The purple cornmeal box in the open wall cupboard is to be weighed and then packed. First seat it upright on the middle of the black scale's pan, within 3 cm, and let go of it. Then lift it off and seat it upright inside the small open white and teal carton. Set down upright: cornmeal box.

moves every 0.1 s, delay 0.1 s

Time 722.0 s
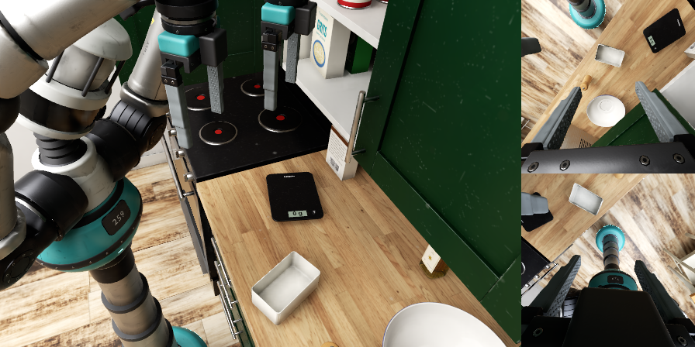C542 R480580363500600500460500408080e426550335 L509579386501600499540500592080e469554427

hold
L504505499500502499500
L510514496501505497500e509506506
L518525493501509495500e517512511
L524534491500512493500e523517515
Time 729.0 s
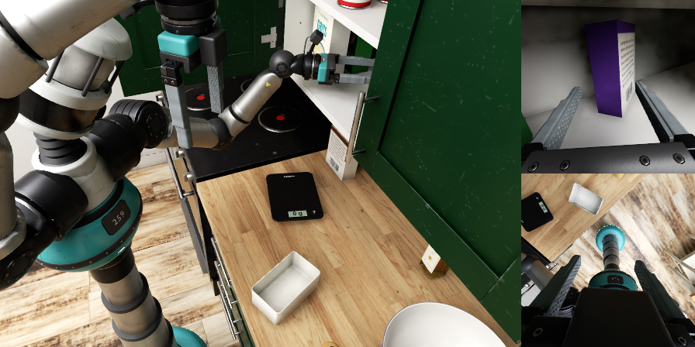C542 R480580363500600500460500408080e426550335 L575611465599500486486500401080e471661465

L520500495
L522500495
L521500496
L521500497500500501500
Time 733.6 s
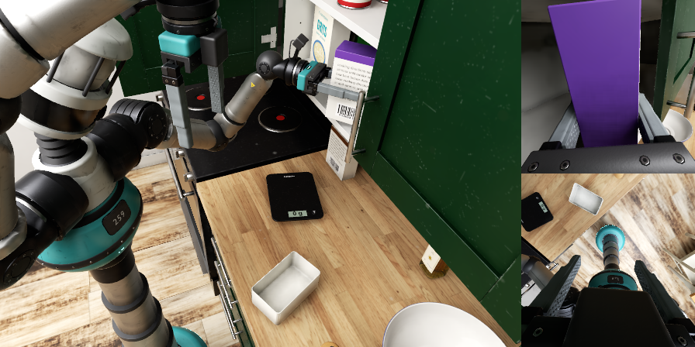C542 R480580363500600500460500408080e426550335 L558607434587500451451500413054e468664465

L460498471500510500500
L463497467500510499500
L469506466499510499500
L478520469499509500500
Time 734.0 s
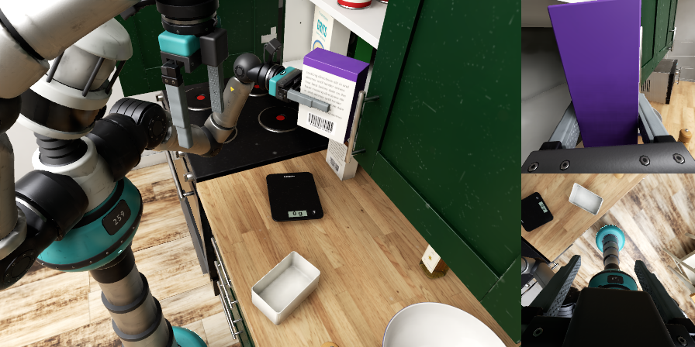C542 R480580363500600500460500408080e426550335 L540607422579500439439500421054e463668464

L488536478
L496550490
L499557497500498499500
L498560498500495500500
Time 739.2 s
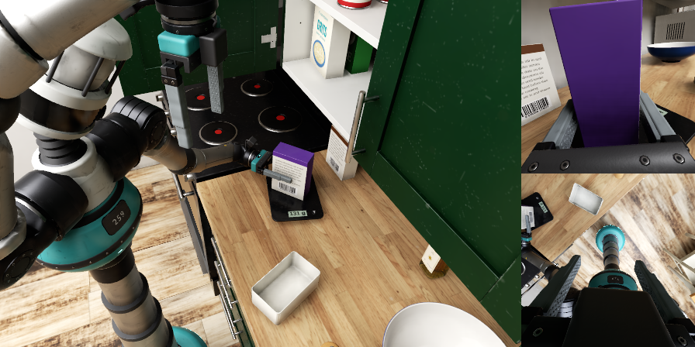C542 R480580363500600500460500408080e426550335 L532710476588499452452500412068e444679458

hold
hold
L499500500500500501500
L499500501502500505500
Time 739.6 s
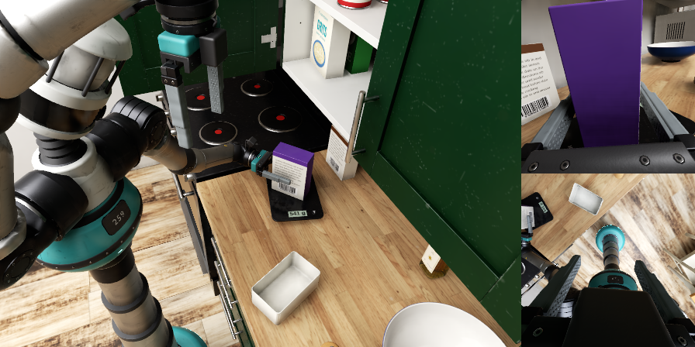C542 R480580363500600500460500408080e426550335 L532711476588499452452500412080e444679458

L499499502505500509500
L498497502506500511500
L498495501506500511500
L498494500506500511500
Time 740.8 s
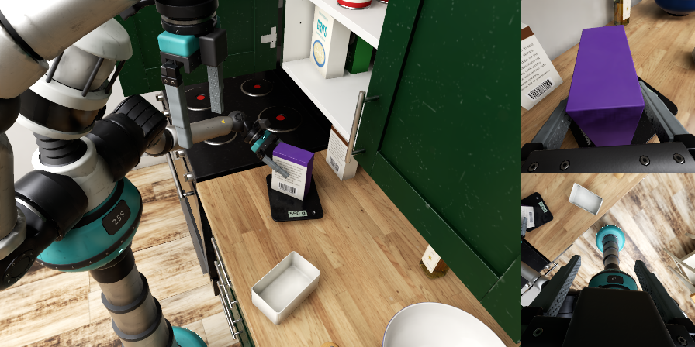C542 R480580363500600500460500408080e426550335 L530705477577548458452500412080e425670469

hold
hold
hold
L500500500500500500470
hold
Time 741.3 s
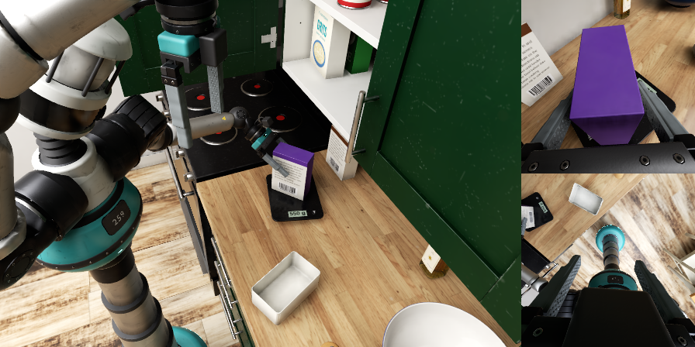C542 R480580363500600500460500408080e426550335 L530704478575553459452500412080e425668470

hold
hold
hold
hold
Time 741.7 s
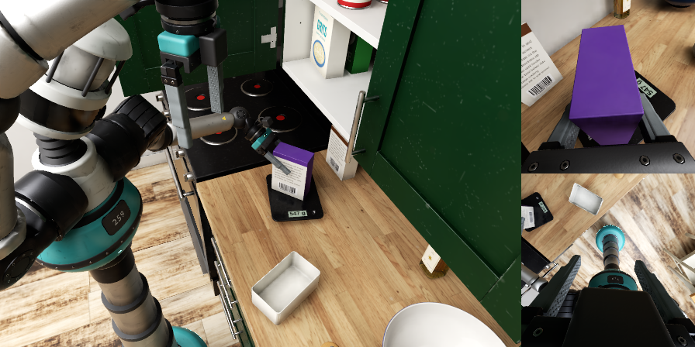C542 R480580363500600500460500408080e426550335 L530704478574553459452500412055e425668470

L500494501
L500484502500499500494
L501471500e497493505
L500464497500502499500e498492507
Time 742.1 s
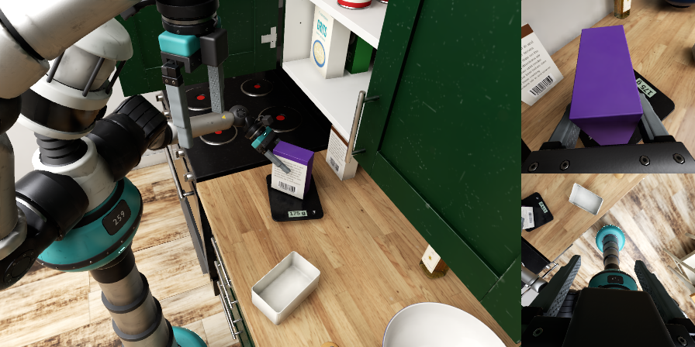C542 R481580363500600500460500408080e426550335 L530702478574554460453500412054e424667471

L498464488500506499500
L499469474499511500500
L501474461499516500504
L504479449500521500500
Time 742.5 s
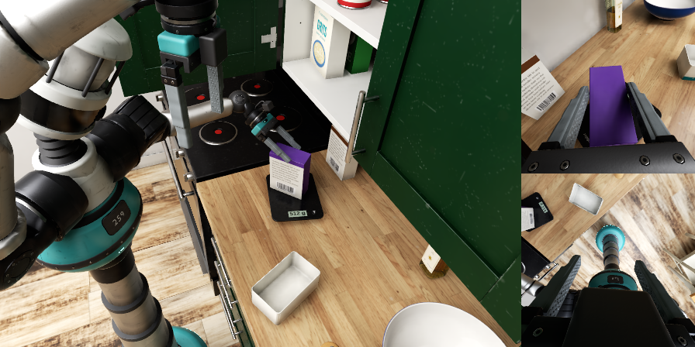C542 R480580363500600500460500408080e426550335 L529687473571553454445500416057e424663475

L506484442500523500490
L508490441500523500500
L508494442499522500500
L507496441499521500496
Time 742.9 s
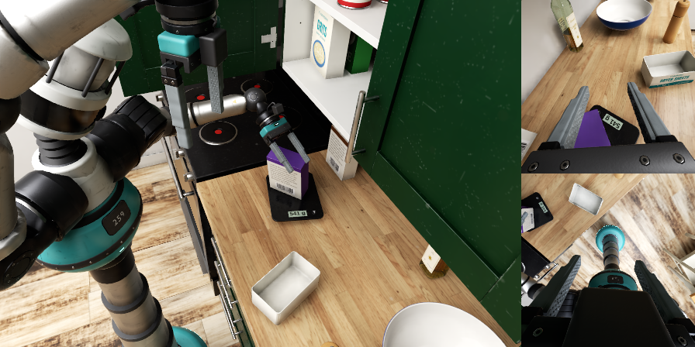C542 R480580363500600500460500408080e426550335 L532680449553553434421500438054e434660478

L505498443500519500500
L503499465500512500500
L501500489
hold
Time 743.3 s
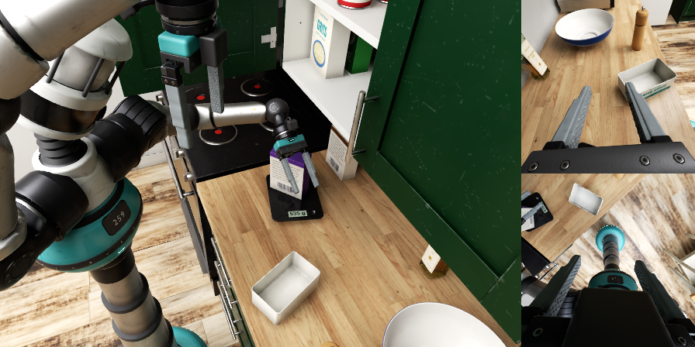C542 R481580363500600500460500408080e426550335 L534679427533553422408500461050e447657479

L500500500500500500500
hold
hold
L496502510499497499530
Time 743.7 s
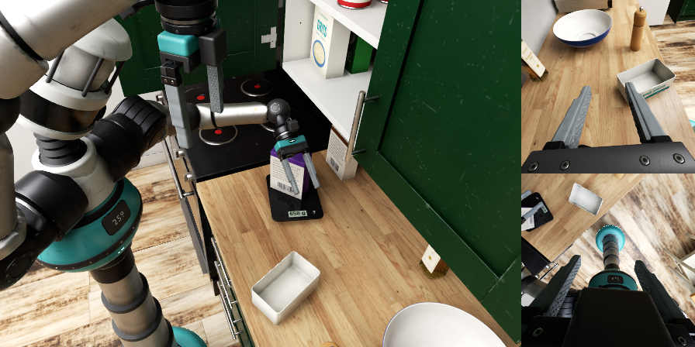C542 R480580363500600500460500408080e426550335 L534679427533553422408500461050e447657479

L491504521498494498500
L486506530497491498500
L483506534497490498500
L481506537497489498500
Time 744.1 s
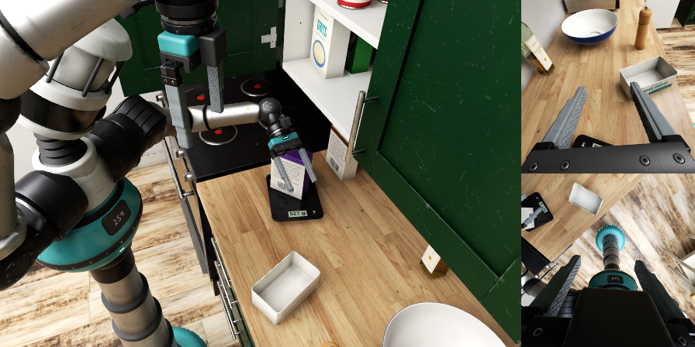C542 R480580363500600500460500408080e426550335 L531680434540550423411501454069e439660478

L481504537498489498500
L481503538499488498500
L481501538499488499500
L480500538499489500500
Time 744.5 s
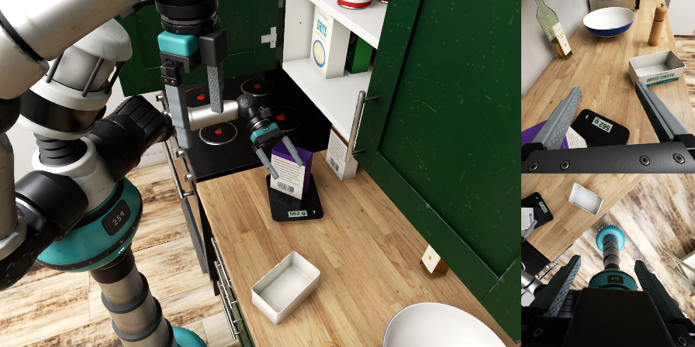C542 R480580363500600500460500408080e426550335 L522682451554546430420502440080e425663474

L480500539500489500500
L481500539501489500500
L482500539501488501500
L483501541501488502500
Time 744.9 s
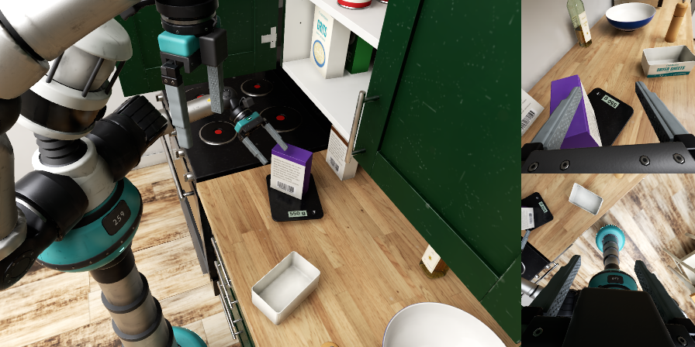C542 R480580363500600500460500408080e426550335 L514682468566546440432502427080e415663472

L485505541501488503500
L492515536502488504500
L500523528502489504500
L510525514501493504500
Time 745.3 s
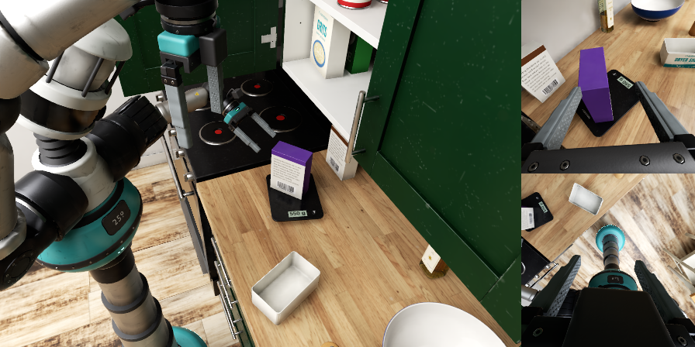C542 R480580363500600500460500408080e426550335 L508685485573550454446501416080e410661471

L517523501501497502500
L520519493
L520515490
L519513489
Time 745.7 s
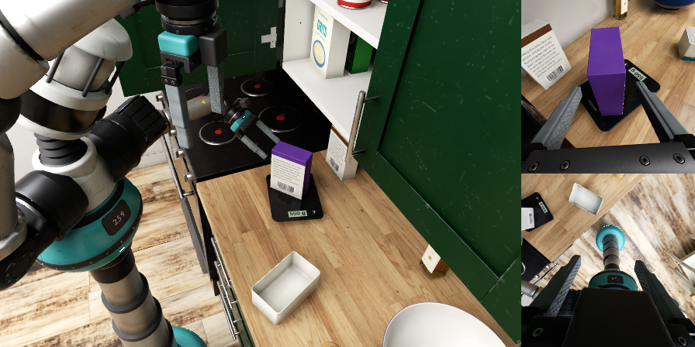C542 R480580363500600500460500408080e426550335 L514695487575553459452500412080e414664471

L518513489
L517512490
L516512491
L515511492
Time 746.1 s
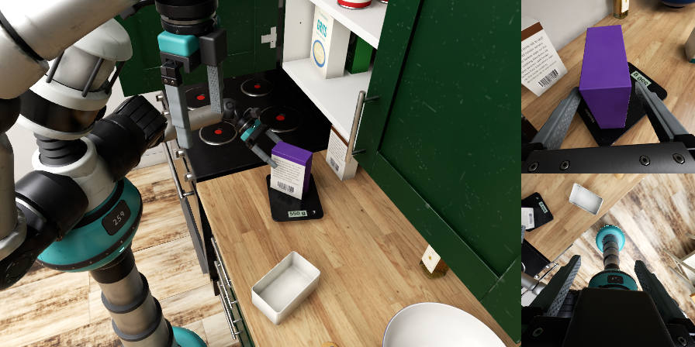C542 R480580363500600500460500408080e426550335 L522701482574553459452500412080e420666471

L513510493
L508505496
L503502498
L500500500
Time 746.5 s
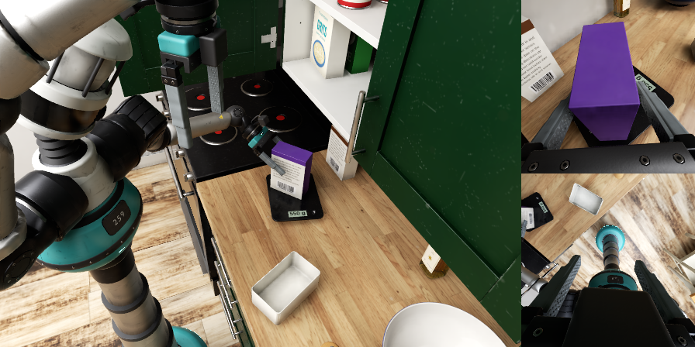C542 R480580363500600500460500408080e426550335 L527704480574553459452500412080e424668470

hold
hold
hold
L500500500500500500470
hold
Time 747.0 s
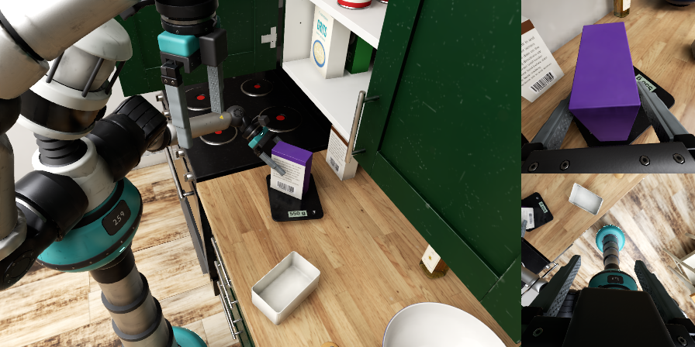C542 R480580363500600500460500408080e426550335 L527704480575553459452500412080e424668470

hold
hold
hold
hold
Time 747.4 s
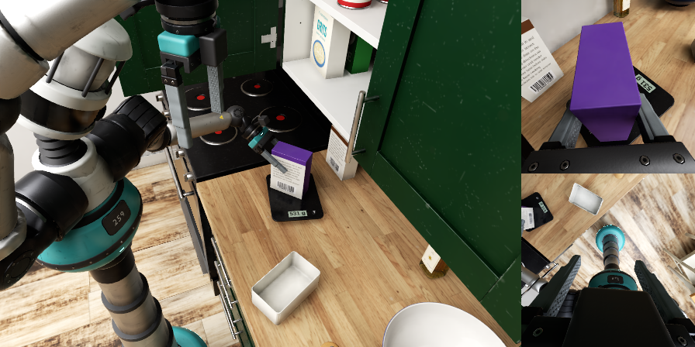C542 R480580363500600500460500408080e426550335 L527705479574553459452500412054e424668470

L500493501500499500500
L500482501500499500494
L501470500
L500463496500502499500
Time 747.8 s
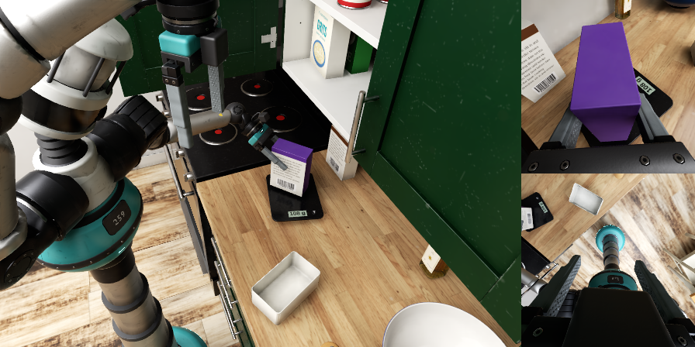C542 R481580363500600500460500408080e426550335 L527700480574553460453500412054e423667471

L499463487500506499500
L499466473499511500500
L501472459499517500500
L503479448499523499500
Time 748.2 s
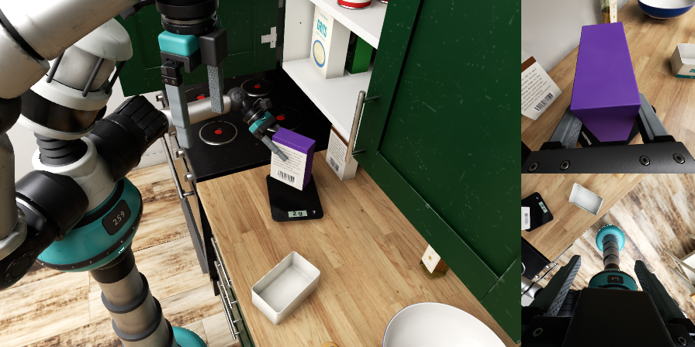C542 R480580363500600500460500408080e426550335 L527686472569554451442499418054e422661475

L505486442499526499500
L506491441499525499500
L506493441500525499500
L505495441500524499500
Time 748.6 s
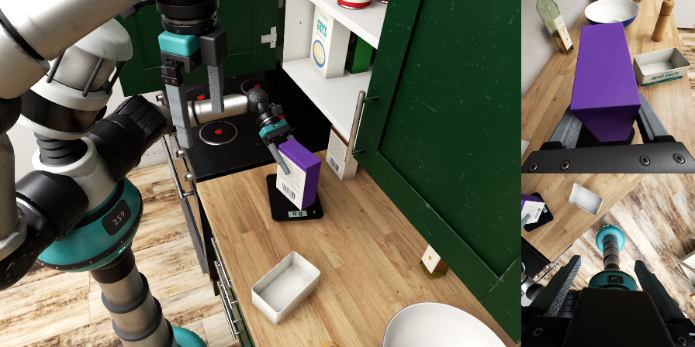C542 R480580363500600500460500408080e426550335 L529681447546553429416500445054e433659479

L505496441499522500500
L504498441499521500500
L502499442499520499500e539496493
L498500443499519499500e538499489
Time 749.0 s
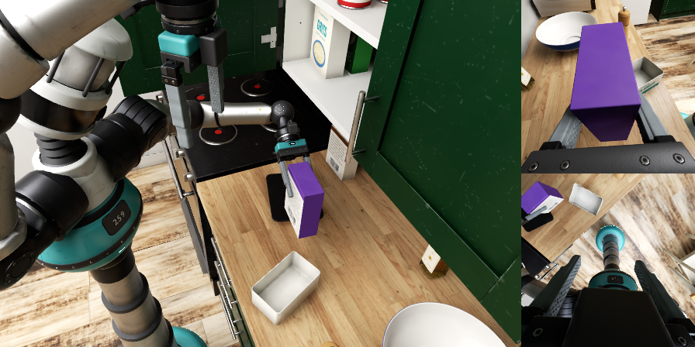C542 R480580363500600500460500408080e426550335 L531680421520553418403500477054e450655479

L495501443499520500500
L493502445499520500500
L492503449499522499500
L491504454498524499500
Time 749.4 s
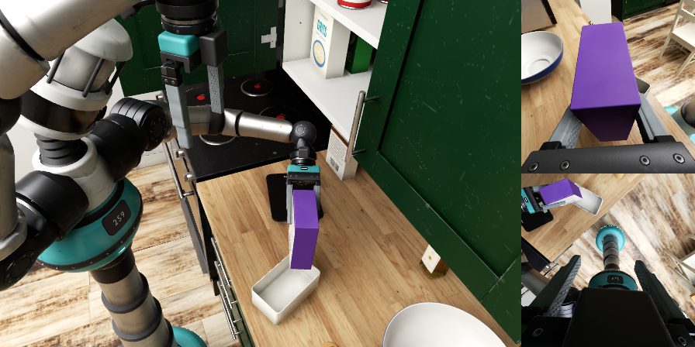C542 R480580363500600500460500408080e426551335 L528681397494553416400500507054e467655473

L490503463498525500500
L490502474499526500500
L490499486499526500500
L491498496499523499500
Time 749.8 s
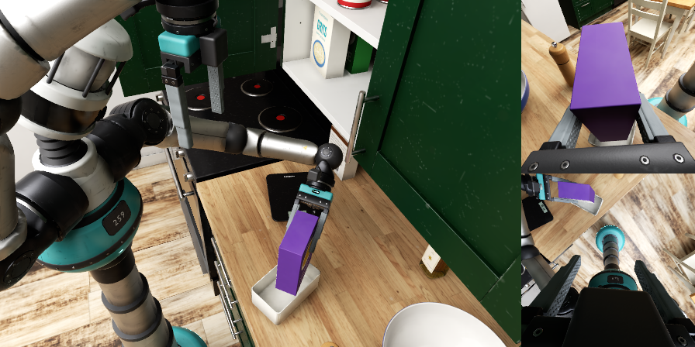C542 R480580363500600500460500408080e426551335 L524683383462553424410500545054e483659457

L492498502499519499500e518491481
L494499504499515500500e514489488
L497500504500509500500e510491493
L499500502500503500500e504496498
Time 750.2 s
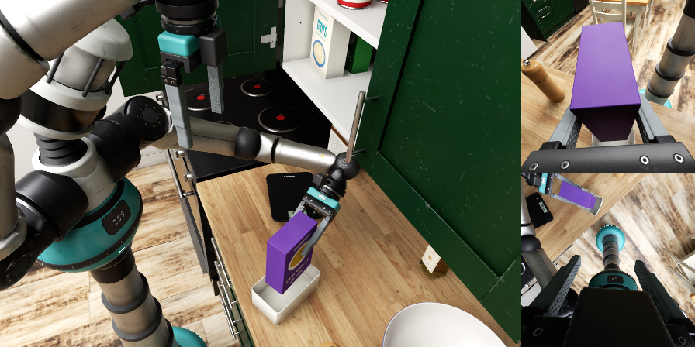C542 R480580363500600500460500408080e426550335 L521683384443552437426500567054e491655447

hold
hold
hold
L499508500499501501500e501499499
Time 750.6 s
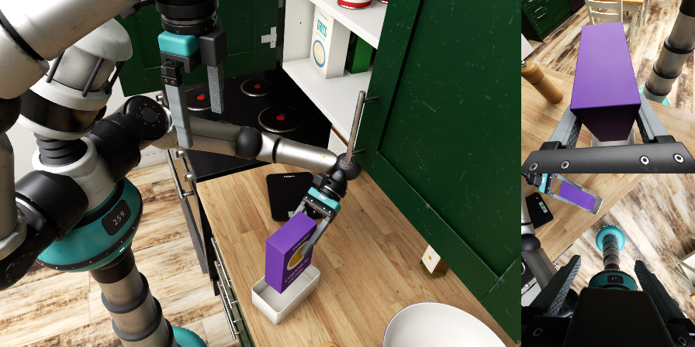C542 R480580363500600500460500408080e426550335 L521683384443553437426500568054e492654447

L498517500499502501500e501500498
L497522500e500503497
L498522500500501500500
L499524500
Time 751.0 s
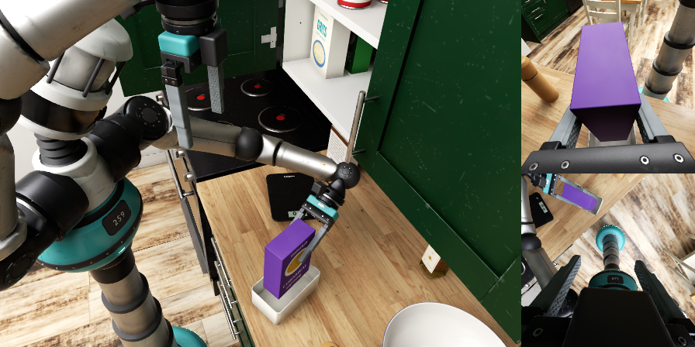C542 R480580363500600500460500408080e426551335 L520691384441552438428500569054e492655446

L500524500
L500523500
L500520500
L500517500
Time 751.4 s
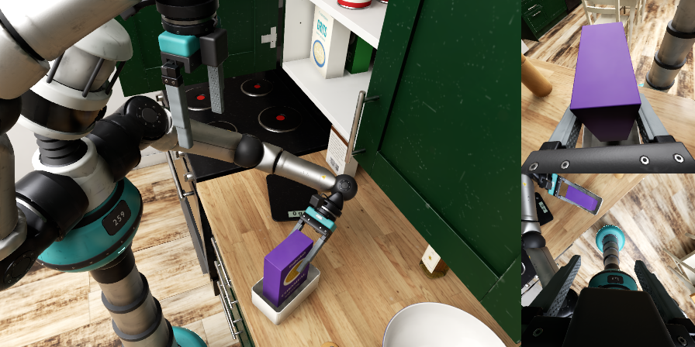C542 R480580363500600500460500408080e426550335 L520701384441552439428500569054e492657442

L499514500
L499511500
L500508501
L500504501
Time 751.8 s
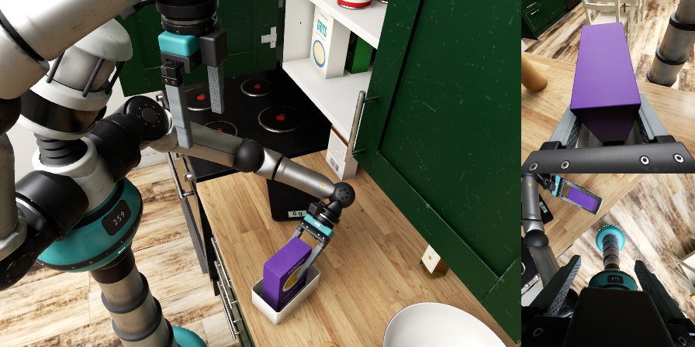C542 R480580363500600500460500408080e426550335 L520708384441552439428500569054e492659439

hold
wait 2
L501499500
hold
hold
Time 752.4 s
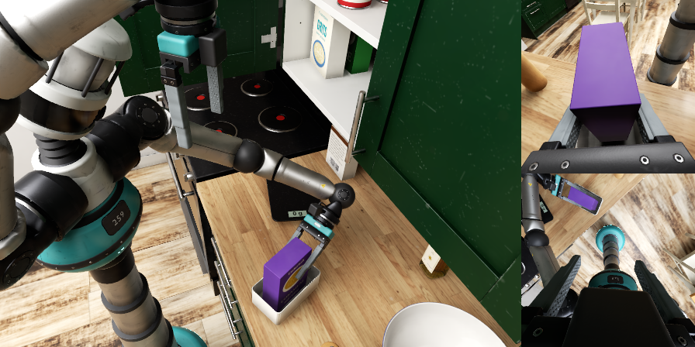C542 R480580363500600500460500408080e426550335 L520708384441552439428500569054e493659439

hold
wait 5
L500500500500500500526
hold
hold
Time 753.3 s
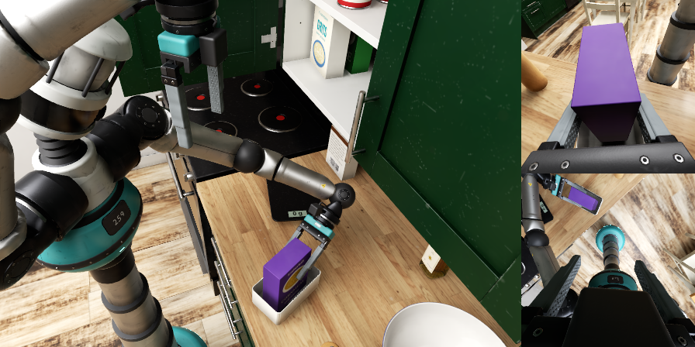C542 R480580363500600500460500408080e426550335 L520708384441552439428500569061e493659438

hold
hold
hold
L503497503
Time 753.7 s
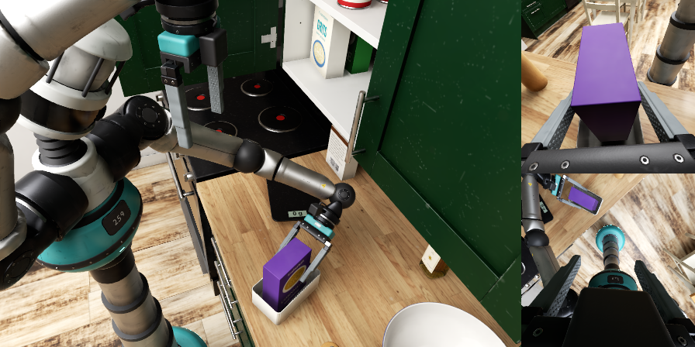C542 R480580363500600500460500408080e426550335 L520708384441552439428500569080e493659438

L508490510
L514484515500500499500
L517482518500500497500
L521483521501500493500
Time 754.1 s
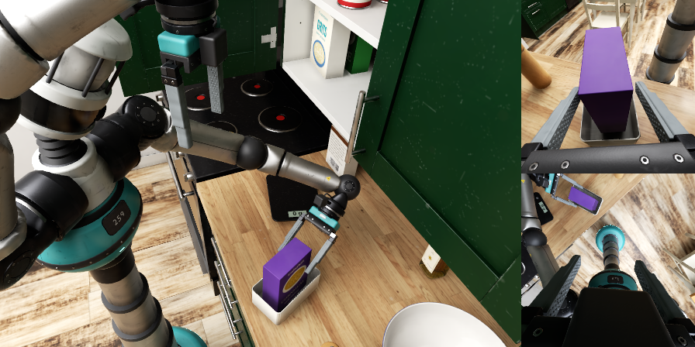C542 R480580363500600500460500408080e426550335 L524703389442553439428501569080e495656438

L525484525502499490500
L526488532501496488500
L524494538500492489500
L519497541499491491500
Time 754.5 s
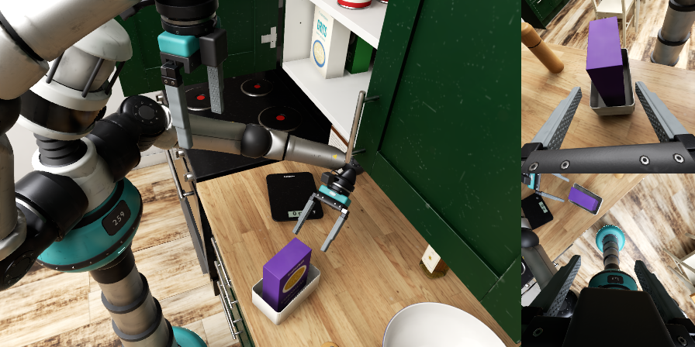C542 R480580363500600500460500408080e426550335 L535697401453562437426511566080e497649443

L513496538498491494500
L508496532499493496500
L505497525499495498500
L503499516499497499500
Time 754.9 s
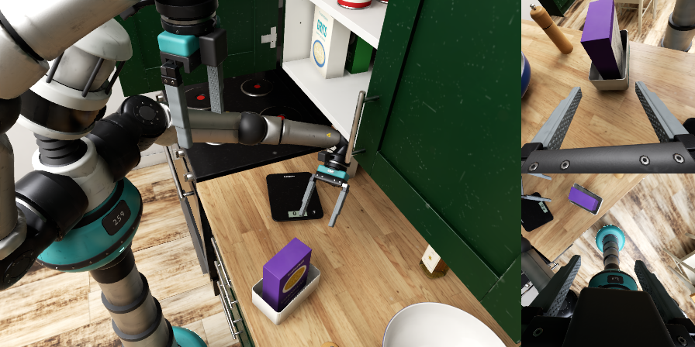C542 R480580363500600500460500408080e426550335 L540695416466564431420519557080e494646452

hold
L500500501
hold
hold
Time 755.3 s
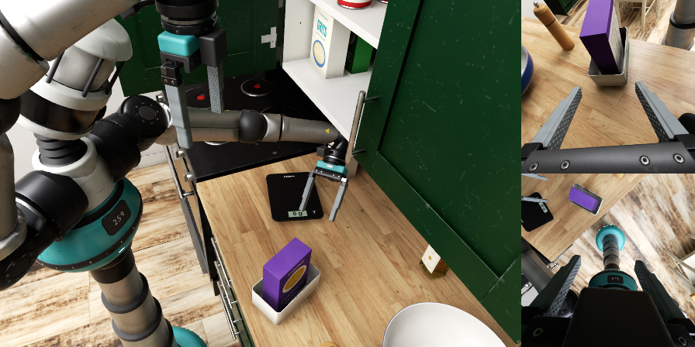C542 R480580363500600500460500408080e426550335 L540695419468564430419520555080e494645453

hold
hold
hold
hold
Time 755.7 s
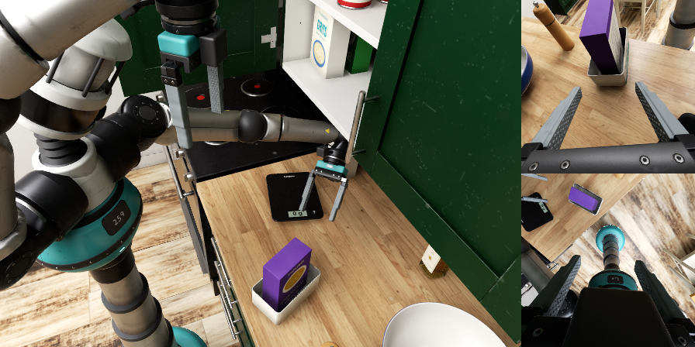C542 R480580363500600500460500408080e426550335 L540695419468564430419519555080e494645453

hold
